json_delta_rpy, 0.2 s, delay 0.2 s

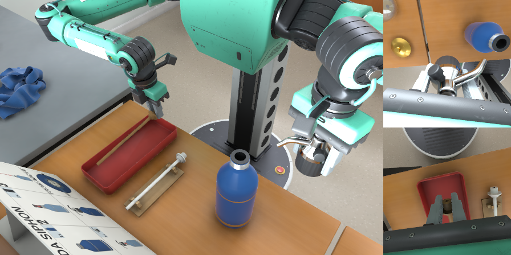R 399 -31 107, -13 3 -99, 0 100 4, 17. L 429 432 296, 0 1 -100, -22 -97 -1, 51. Camera 814 512 722, -50 -49 -71, -67 74 -3

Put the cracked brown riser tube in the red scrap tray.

{"right": {"position": {"x": 0.1, "y": -0.4, "z": -1.2}, "rotation": {"roll": 0.0, "pitch": -0.2, "yaw": 0.3}, "grip": 0.12}, "left": {"grip": 0.38}}
